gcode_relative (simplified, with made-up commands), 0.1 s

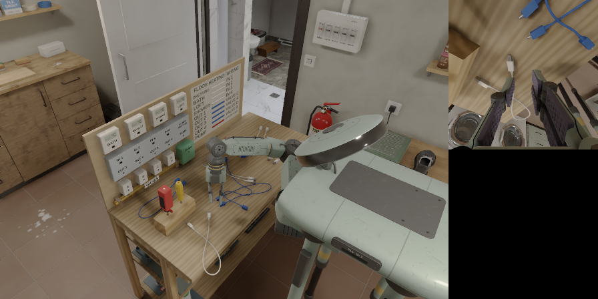R 573 18 906, -16 20 -97, -79 -61 0, 27. Base. Camera -45 738 1919, 49 -62 -62, -78 -63 1

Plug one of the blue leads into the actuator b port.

G91 G1 X2.2 Y-6.7 Z7.0 A0.0 B0.0 C-3.5 S27.2
